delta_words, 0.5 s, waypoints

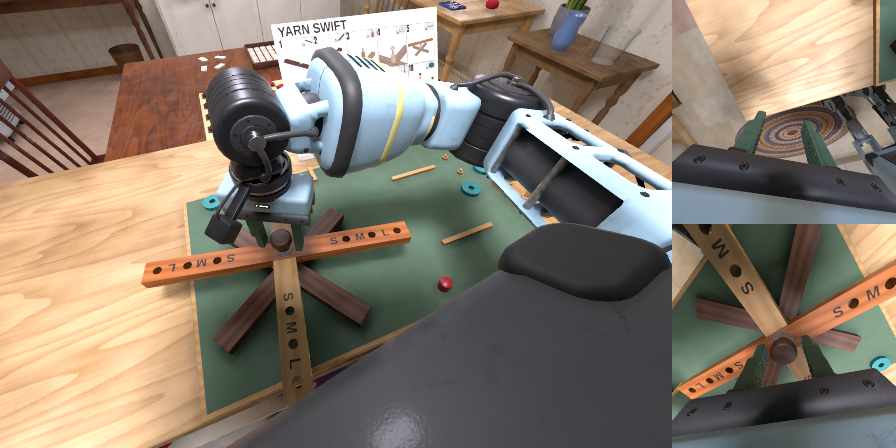R -87 352 250, 0 100 1, -99 -1 11, 48. L -451 240 -6, 0 100 0, 99 0 -16, 50. Base. Head -30 51. Camera 1265, 0 78 62, 100 0 0

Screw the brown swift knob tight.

R up 2 ccw 63 tipright 1 L right 0 B500500500
